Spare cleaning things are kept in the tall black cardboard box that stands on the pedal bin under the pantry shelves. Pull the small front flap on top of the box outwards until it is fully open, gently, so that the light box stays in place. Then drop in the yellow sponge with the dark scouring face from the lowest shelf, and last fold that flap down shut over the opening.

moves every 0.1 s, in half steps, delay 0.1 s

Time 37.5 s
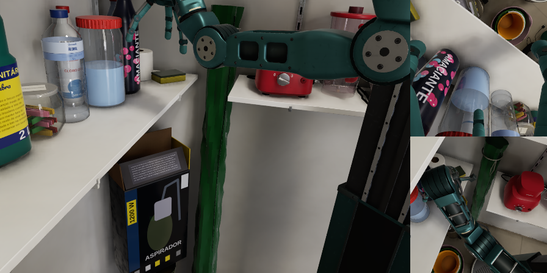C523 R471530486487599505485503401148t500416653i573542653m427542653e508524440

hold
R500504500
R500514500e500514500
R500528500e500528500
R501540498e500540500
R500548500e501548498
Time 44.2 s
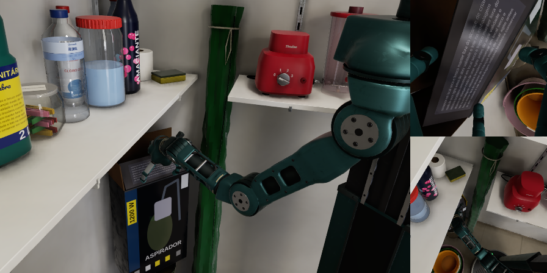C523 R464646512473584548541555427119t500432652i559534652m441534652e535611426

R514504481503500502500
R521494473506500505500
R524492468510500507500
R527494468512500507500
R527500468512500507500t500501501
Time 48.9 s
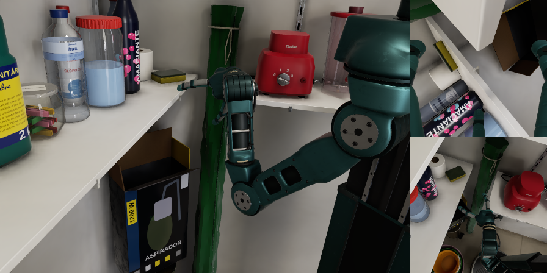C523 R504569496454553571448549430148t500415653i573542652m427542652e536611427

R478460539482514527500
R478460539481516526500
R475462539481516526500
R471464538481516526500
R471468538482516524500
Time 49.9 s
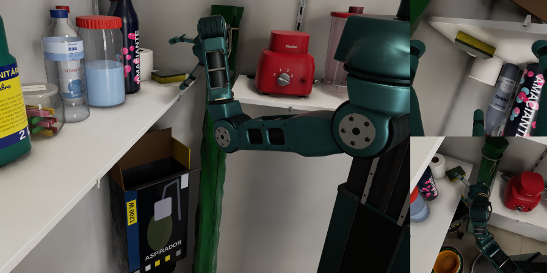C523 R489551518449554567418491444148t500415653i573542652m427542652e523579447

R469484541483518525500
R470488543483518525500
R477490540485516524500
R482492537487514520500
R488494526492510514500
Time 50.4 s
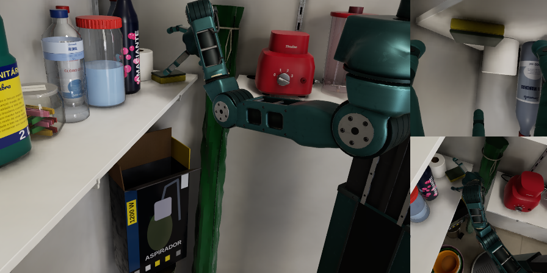C523 R481547529447552567415464461148t500415653i573542652m427542652e522564452

R492496514496506509500
R495498506
hold
hold
hold
R497508508498502499500
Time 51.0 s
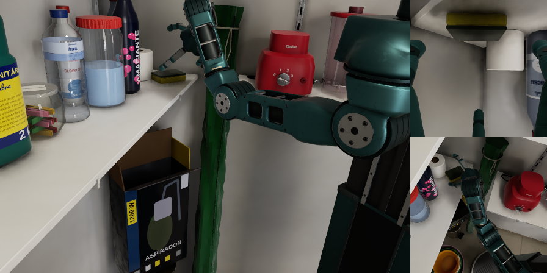C523 R480546532447551568416458466148t500415653i573542652m427542652e522559454

R490516517496502499500
R482526527496502499500
R479534534496502499500
R477532533497500498500
R481526528498500499500
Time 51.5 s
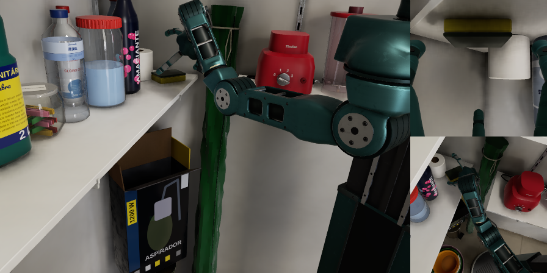C523 R476552538449554567415458469148t500415653i573542652m427542652e522556455

R482522524
R484518521
R484516518
R485514516
R490514513
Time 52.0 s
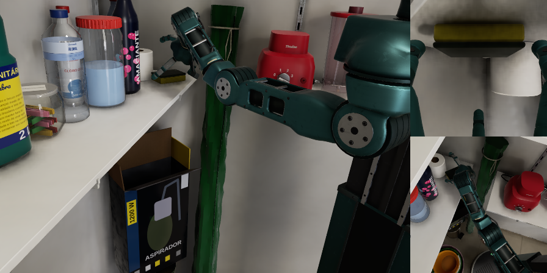C523 R471558545449555566415458469148t500415653i573542652m427542652e522550455

R493512510
hold
hold
hold
hold
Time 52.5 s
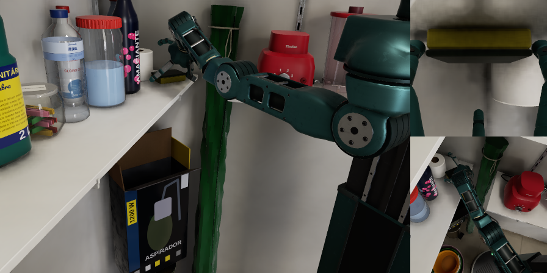C523 R470560547449555566415458469148t500415653i573542652m427542652e522546455

R500502500t500506500i495497500m505497500
Rt500512500i490494500m510494500
R500502500t500511500i490494500m510494500
Rt500509500i491495500m509495500
R500502500t500506500i490494500m510494500
Rt500505500i490494500m510494500
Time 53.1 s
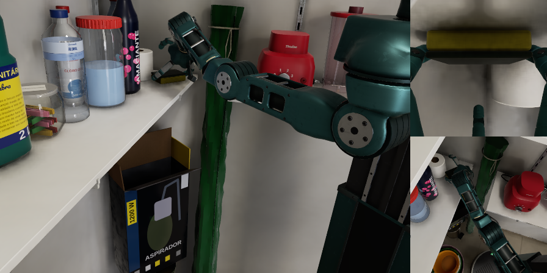C523 R470561547449555566415458469126t500429653i561535653m439535653e522547455

R501502498t500505500i496498500m503498500
R501502498t500507500i496498500m503498500
R500504500t500502500i498499500m501499500
R500504500t500499500i495497500m504498500
R500504500t500499500i494497500m505497500
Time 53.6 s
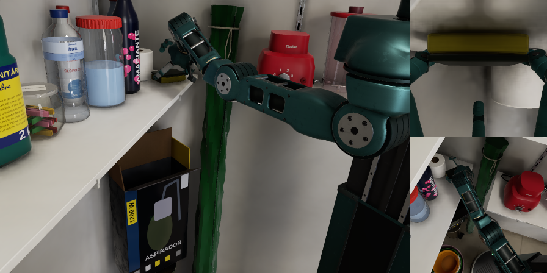C523 R470562547449555566415458469110t500435653i555532653m447531653e522548455

Rt500501500
R500504500t500503500i494497500m504498500
Rt500504500m503498500
Rt500504500i494497500m503498500
R500502500t500504500
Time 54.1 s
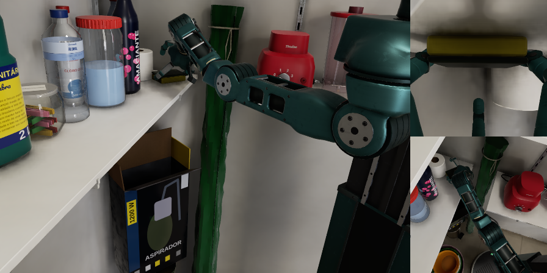C523 R470562547449555566415458469103t500434652i551530652m453527653e522548455

Rt500504500i494497500m502499500
R500500500t500504500
R500494500
R500488500t500504500
R504478495
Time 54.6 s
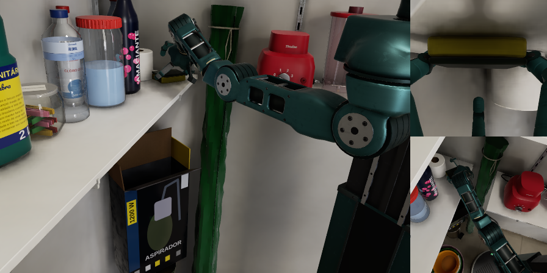C523 R470562547449555566415458469098t500437652i549528652m455526653e522548455

R507468490
R511470486m501499500
R512476484
R508488489
hold
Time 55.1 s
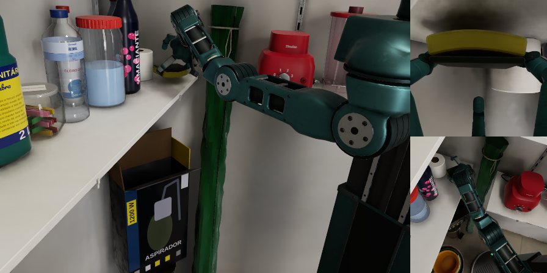C523 R472555544449555566415458469096t500438652i549528652m456525653e522548455

hold
hold
R506496489502502497500
R512494474506504495500
R521492453513506490500
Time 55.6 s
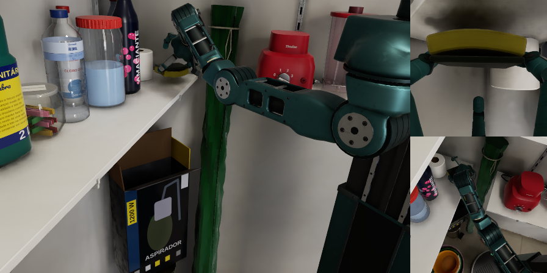C523 R473554542450555567414460469096t500438652i549528652m456525653e522550455

R528490436517508488500
R536490422520508487500
R542492414520508487500
R546494409520508487500
R546498409521508489500
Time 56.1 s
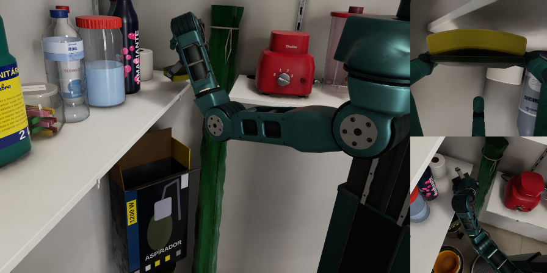C523 R482552523461547579408474470096t500438652i549528652m456525653e517571446

R545504411520508490500
R542508411516508492500
R539516412513508492500
R536526412510508493500
R527540418509506494500
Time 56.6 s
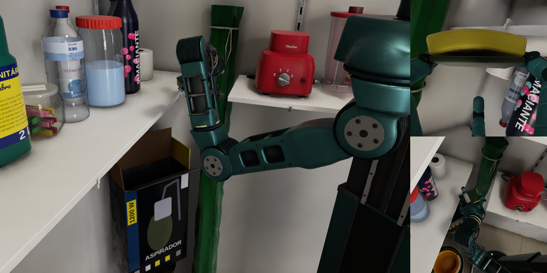C523 R494554499470537588405486473096t500438652i549528652m456525653e515590431

R520554424505504496500
R509570442
R503584462
R502594487497498500500
R500596507496496502500
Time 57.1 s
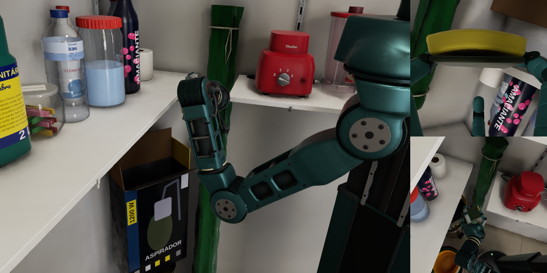C523 R498572483472535590404489474096t500438652i549528652m456525653e522607415

R499594522495496504500
R495592529493494502500
R486588535493492502500
R477586540492492504500
R468578546490490503500
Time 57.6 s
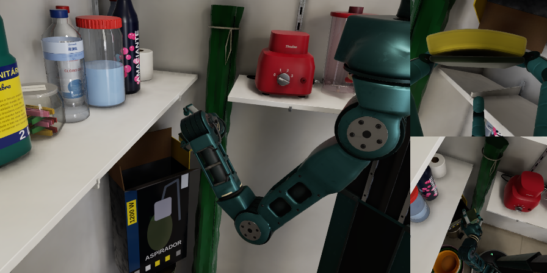C523 R495598491466538586406485470096t500438652i549528652m456525653e537619411

R459572547492490501500
R450566550493490502500
R446560552493490502500
R443556552492488501500
R439554551490488503500
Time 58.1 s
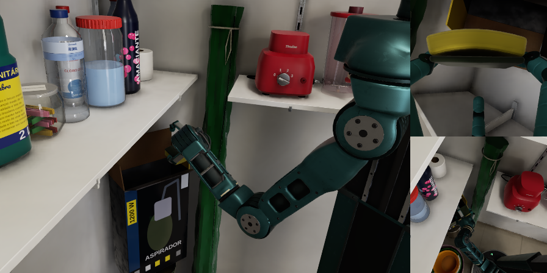C523 R483617504458543580409480463096t500438652i549528652m456525653e539618415

R436552552490488503500
R434546550489488502500
R435540549486488502500
R437534547486488502500
R443526542486488502500
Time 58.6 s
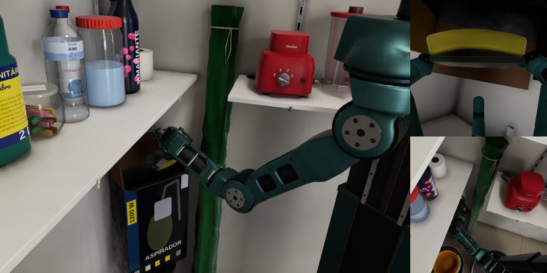C523 R465631518449550569414473456096t500438652i549528652m456525653e530608426

R449518537486490502500
R459512527489492502500
R474506515492494501500
R488502506496496502500
R496498502499498502500
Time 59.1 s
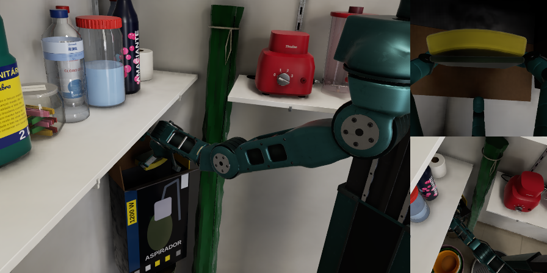C523 R455636525443556560418467453096t500438652i549528652m456525653e522592437

hold
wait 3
Rt500499501i501500501m495503501
Rt500493501i509505501m486508501
Rt500489500i514508500m481511499
Rt500491500i513508499m485509499
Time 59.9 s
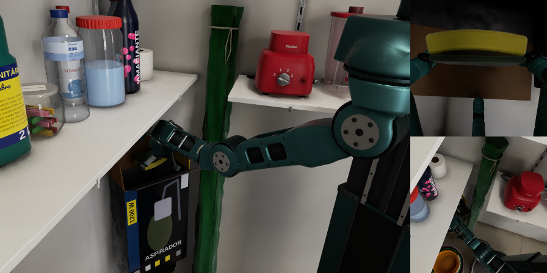C523 R455636525442556560419466453106t500434653i553530653m451528654e522591438

Rt500494500i509505499
Rt500498500i503502500
hold
Rt500501500
hold
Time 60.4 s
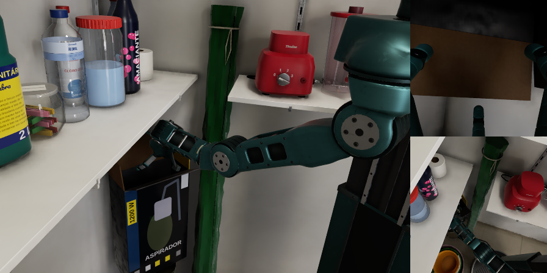C523 R455636525442556560419466453133t500425653i565538653m436537653e522591438

hold
hold
hold
R507494490t500502500i499499500m501500500
R516490479500502503500t500507500i494497500m506497500
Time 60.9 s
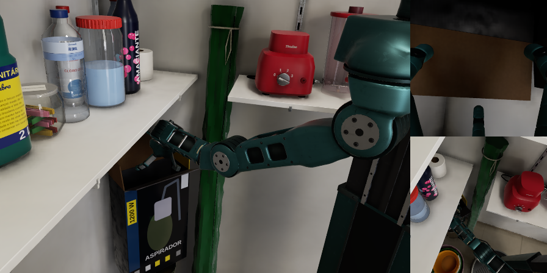C523 R455636525442556560419466453132t500426653i565537653m436537653e522591438

R530488460502502507500t500511500i491495500m509495500
R542486444504502508500t500510500i491495500m509495500
R555486431503502510500t500507500i491495500m509495500
R561484426500500510500t500504500i491495500m509495500
R565488424500500507500t500504500i497498500m503498500
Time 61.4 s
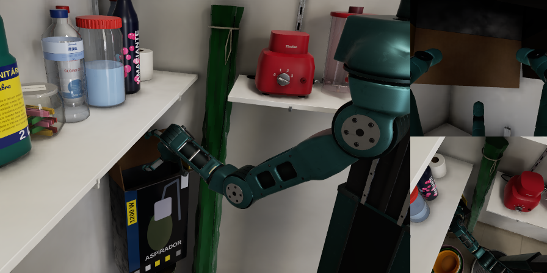C523 R464632513441552562420463454108t500438653i554531653m446531653e532609426

R565492424498498506500t500506500i496498500m504498500
R559508429t500497500
R553528437499498504500t500497500i496498500m504498500
R534548455499498504500t500501500i498499500m501499500
R514560481501498506500t500506500
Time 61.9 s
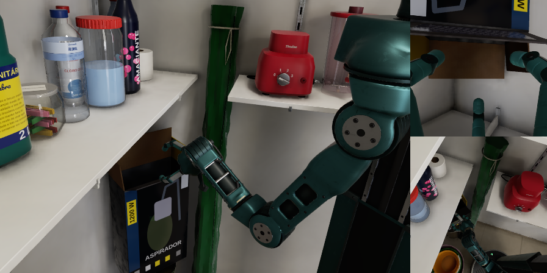C523 R480633493437549560422458453097t500439653i548528653m453527653e548624411

R491554508t500504500i497498500m503498500
R478542529
R471520538i500500499m500500499
R471502538t500502500i502501500m498501500
R477482527
